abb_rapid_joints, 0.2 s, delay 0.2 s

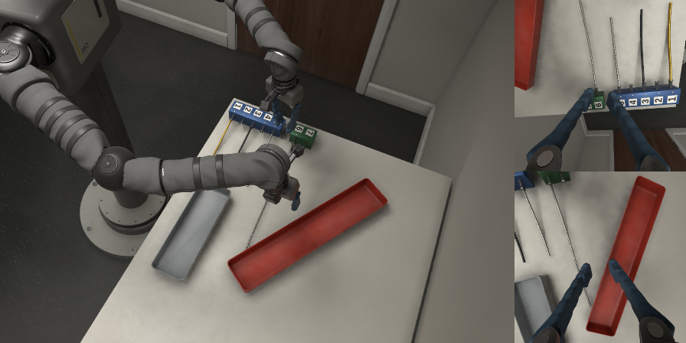R joints 78 29 -68 53 -129 97 -88, 739 -251 949, 19 24 -95, 96 -23 14, 36. L joints 88 3 -86 53 -130 104 -100, 673 -11 961, 11 -4 -99, -88 46 -11, 28. Camera 782 -810 1998, -12 51 -85, 96 27 3
T_ROB_R: MoveAbsJ [78.0,29.4,-67.5,52.6,-129.0,97.3,-87.7], vmax, fine, tool0;
T_ROB_R: g_MoveTo 36.1;
T_ROB_L: MoveAbsJ [87.6,3.3,-86.4,53.2,-129.7,103.5,-99.9], vmax, fine, tool0;
T_ROB_L: g_MoveTo 28.2;

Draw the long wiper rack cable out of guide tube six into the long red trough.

T_ROB_R: MoveAbsJ [74.8,24.3,-63.6,43.9,-131.7,88.0,-69.6], vmax, fine, tool0;
T_ROB_L: MoveAbsJ [83.4,-4.7,-85.3,37.7,-132.3,96.8,-88.8], vmax, fine, tool0;
